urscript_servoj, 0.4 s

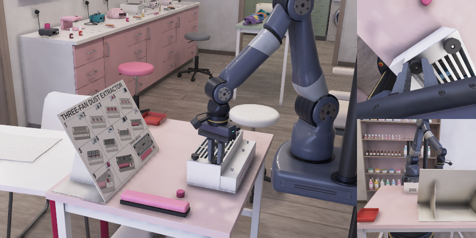R joints -42 26 106 0 48 149, 332 244 108, 0 0 -100, 96 -29 0, 22. Torso joints 505. Base. Camera -3 1469 718, 33 -87 -35, -93 -36 2
servoj([-0.7294, 0.4624, 1.8423, 0.0004, 0.8367, 2.5931])
rq_move(203)
set_torso([0.505])
set_base([0.000, 0.000, 0.0000])

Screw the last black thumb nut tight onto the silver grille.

servoj([-0.7277, 0.4626, 1.8444, 0.0004, 0.8361, 2.5919])
rq_move(169)
